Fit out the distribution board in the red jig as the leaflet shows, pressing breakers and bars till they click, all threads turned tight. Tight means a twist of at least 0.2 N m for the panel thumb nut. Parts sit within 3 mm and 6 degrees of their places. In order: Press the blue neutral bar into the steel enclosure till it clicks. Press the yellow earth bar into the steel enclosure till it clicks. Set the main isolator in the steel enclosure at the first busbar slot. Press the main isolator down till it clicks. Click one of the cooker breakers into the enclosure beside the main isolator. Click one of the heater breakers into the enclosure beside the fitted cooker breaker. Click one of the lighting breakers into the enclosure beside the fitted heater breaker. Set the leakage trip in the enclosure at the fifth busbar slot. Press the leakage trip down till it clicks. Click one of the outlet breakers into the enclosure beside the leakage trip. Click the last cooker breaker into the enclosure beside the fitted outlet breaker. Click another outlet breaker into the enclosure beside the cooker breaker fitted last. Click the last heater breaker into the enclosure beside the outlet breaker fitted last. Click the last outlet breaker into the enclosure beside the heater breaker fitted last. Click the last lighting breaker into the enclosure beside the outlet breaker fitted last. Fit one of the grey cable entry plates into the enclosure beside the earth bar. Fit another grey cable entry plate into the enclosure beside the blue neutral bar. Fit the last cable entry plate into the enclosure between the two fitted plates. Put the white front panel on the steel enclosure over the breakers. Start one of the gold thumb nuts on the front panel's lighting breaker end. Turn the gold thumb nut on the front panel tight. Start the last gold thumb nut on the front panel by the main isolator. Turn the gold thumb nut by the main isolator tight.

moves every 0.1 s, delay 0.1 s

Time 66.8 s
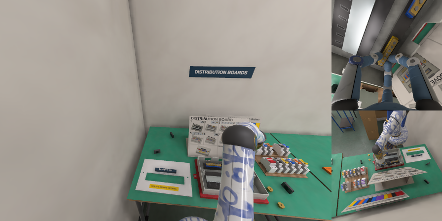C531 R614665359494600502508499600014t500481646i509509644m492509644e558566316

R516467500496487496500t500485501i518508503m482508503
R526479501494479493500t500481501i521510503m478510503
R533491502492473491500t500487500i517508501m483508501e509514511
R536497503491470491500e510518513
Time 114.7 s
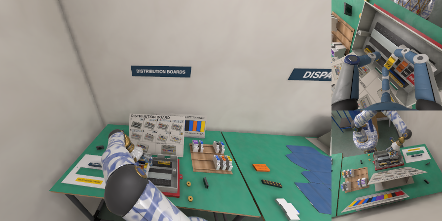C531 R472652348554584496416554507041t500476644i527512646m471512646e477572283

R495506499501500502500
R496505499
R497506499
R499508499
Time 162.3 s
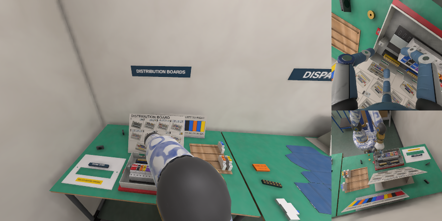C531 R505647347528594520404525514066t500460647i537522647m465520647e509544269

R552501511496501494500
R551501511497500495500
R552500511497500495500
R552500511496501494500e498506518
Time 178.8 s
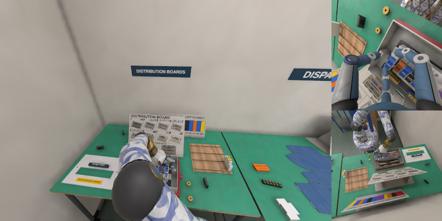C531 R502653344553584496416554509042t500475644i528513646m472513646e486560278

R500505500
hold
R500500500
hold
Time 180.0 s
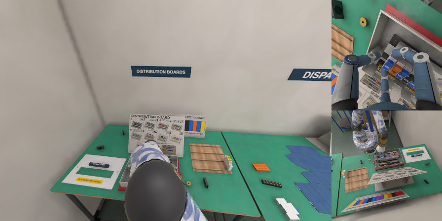C531 R502660344530594516405528515039t500475644i525506641m469510645e496551273

hold
hold
hold
hold
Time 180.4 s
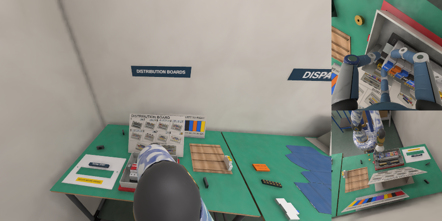C531 R502660344525595520404522515040t500476644i524505640m467510646e500548270

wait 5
R504506503i497501503m513496496
R504503503t500498501i499503504m511498497e493503497
R504500502t500492502i505506505m504502499
R503498502t500486502i510509505m497505500
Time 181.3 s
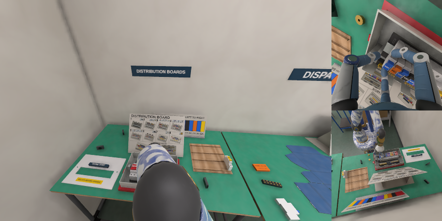C531 R502659344525595520404522515041t500475644i525506641m468511646e500548269

R503498501t500487502i511510505m496506501
R501498501i511511504m496507500
R500488500i511512504m498506501
R503477500500500499500i511513503m500503500
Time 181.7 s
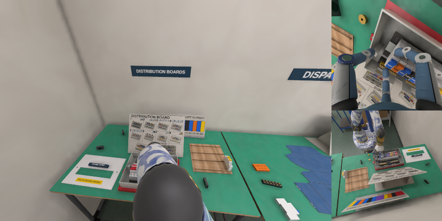C531 R503657344526594521404523515059t500461646i532513645m465518646e500548268

R518475503499500498500i502507501
R534481508498500497500i497501500
R545490511497500496500i496498499e511497507
R550496510496500495500e504500511
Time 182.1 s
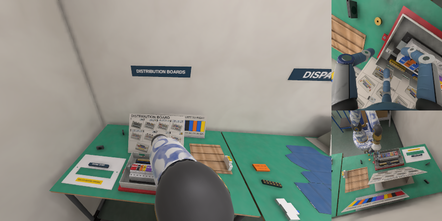C531 R513648346529594519405526515066t500461647i537522647m465520647e508544267

R551499511496500494500
R552500512497500494500i499499500
R551500511497501495500
R551499510497501495500
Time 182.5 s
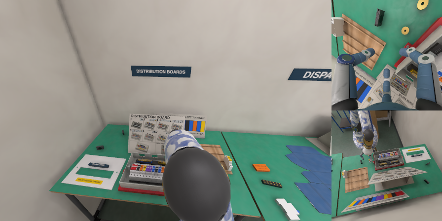C531 R535647351536592514407534513064t500461647i535521646m465520647e510544273

R552499511497500495500
R551499512496500495500
R551499512496500494500e501510526
R552499511497500494500e502511526
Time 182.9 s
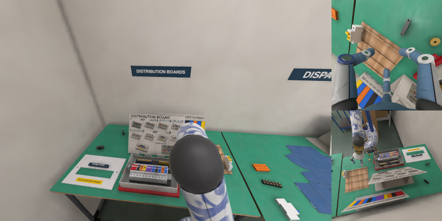C531 R558647356542590507410541511064t500461647i534520647m465520647e513546283

R551499511497500495500e506510527
R552499512497500495500
R552499512497500494500
R551499511497500494500
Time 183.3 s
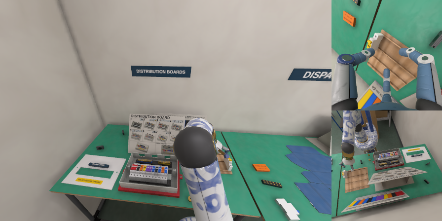C531 R581647360548587502413548509064t500461647i534520647m465520647e516551295

R551499511497500495500
R548500511497500495500
R535505508498500496500
R520509505
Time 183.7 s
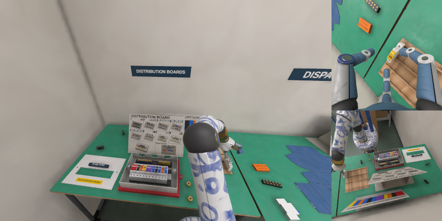C531 R602647365554584497416554506064t500461647i534520647m465520647e524556307

R507507502
R502502500501500499500
R499500500
hold
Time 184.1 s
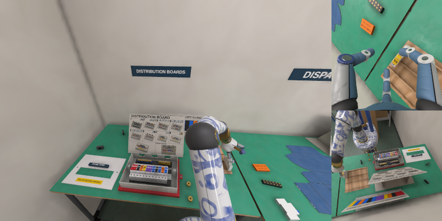C531 R606649366556583497417556506064t500461647i534520647m465520647e526559311

R500500500
hold
R500504500e497504503
R500511499499500501500
R499517499
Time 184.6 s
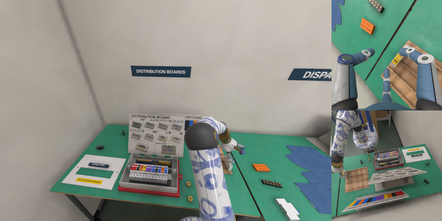C531 R606650366556583498417556506064t500461647i534520647m465520647e525560311

R500518500499499501500
R500514500t500505500i495497500m505497500
R500509500t500510500i491494500m510495500
R500504500t500503499i496497499m504498499
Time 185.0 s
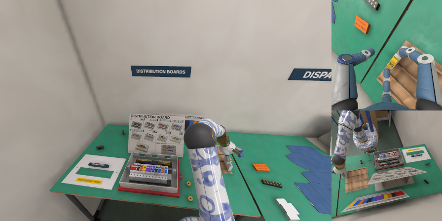C531 R606657365555584496416555505062t500461647i534520647m466519647e526562314

Rt500501500i499499500m501500500
Rt500503500
Rt500504500i495498499m505498499
Rt500507499i491495498m509495498
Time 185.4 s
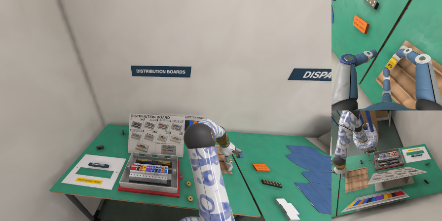C531 R606658365555584497416555505053t500466646i530517646m470517646e526563314

R500500500t500507497i487493496m513493496
hold
hold
R498493499t500501500i489497497
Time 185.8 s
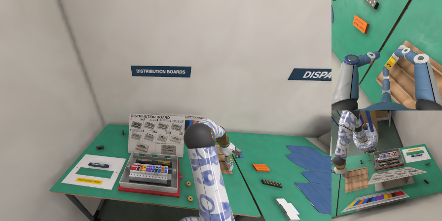C531 R606658365555584497416555505042t500475644i528513646m472513646e526563314

R495482498
R483478496
R464484492
R451490489500501500500e471490478
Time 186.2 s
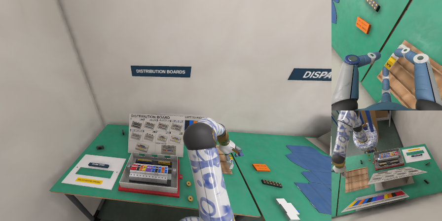C531 R602652365554584497416555505041t500476644i528512646m472513646e524559310

R447492489e470492477
R448493489499501500500e474492476
R448492488e478493475
R447492488e480493475
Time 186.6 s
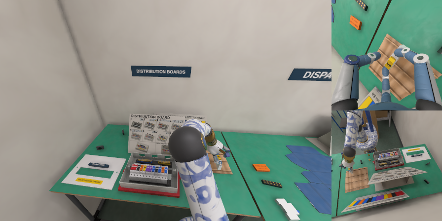C531 R580648360555584497417555506041t500476644i528512646m472513646e512555299

R448492488e482495476
R448492489499501501500e484496477
R447492489
R446492489
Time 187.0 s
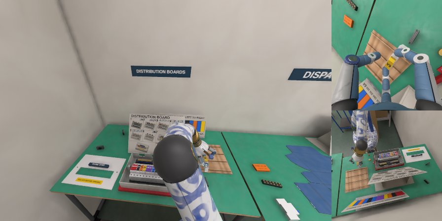C531 R558644355555584497417555506041t500476644i528512646m472513646e504552288

R447492488
R447491488e487501483
R447491489499501500500e486503485
R447492489e487504488
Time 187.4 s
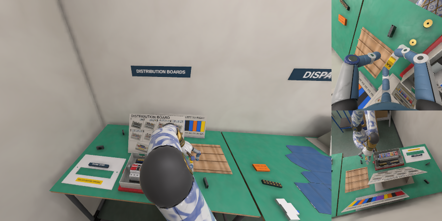C531 R535641350555584497417555506041t500476644i528512646m472513646e499551279

R447492489e487505489
R455502491e485509494
R469522494e482514501
R482533497e482515506
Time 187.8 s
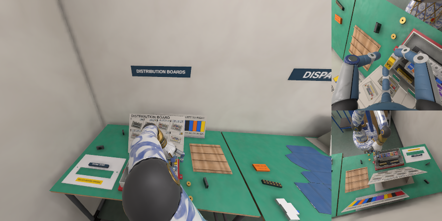C531 R513639345555583496417555507041t500476644i528512646m472513646e493554274

R493531499e486512508
R499520499e493507506
R500509499e498503502
hold
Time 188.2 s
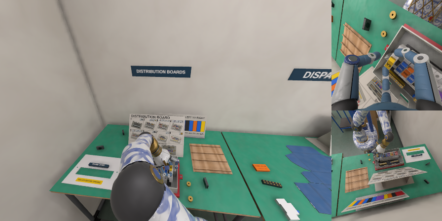C531 R509652344555583495417555507041t500476644i528512646m472513646e487559276

hold
hold
hold
hold
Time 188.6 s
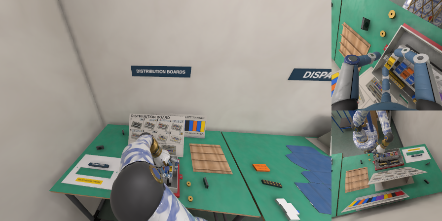C531 R508652344555584496417555507041t500476644i528512646m472513646e486559276

R498501501500501501500
R496503501501502502500
R495503501501501502500
R496503500500501502500
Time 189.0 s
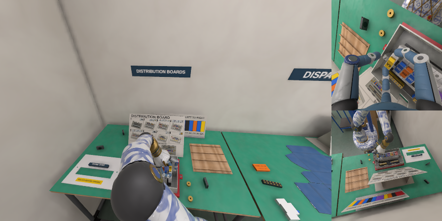C531 R508653344553584495416554508041t500476644i528512646m472513646e486559277

R498506500
R500508500
R500505500
hold
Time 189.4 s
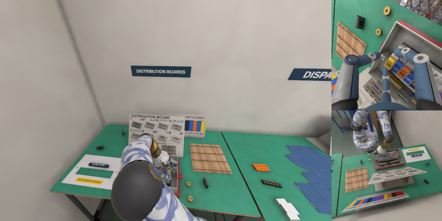C531 R506655344552585495415552509041t500476644i528512646m472513646e486560278

R500500500
hold
R500500500501500501500
R501504499502500504500
R501508498504499507500
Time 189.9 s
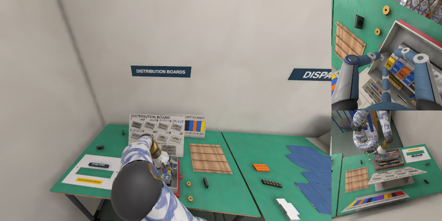C531 R506656344551586495415552509041t500476644i528512646m472513646e486560278

R501509498509499509500
R502509497514499509500
R503510496516499508500m511500498
R503511497515499507500i491504500e505492479
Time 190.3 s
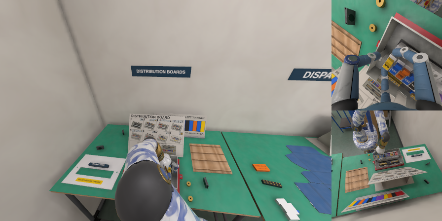C531 R506659344541591507409540514039t500476644i527506643m471509645e491555273

R502510499509499504500e500498487
Re497502497
R503509502502499499500i494507503
hold
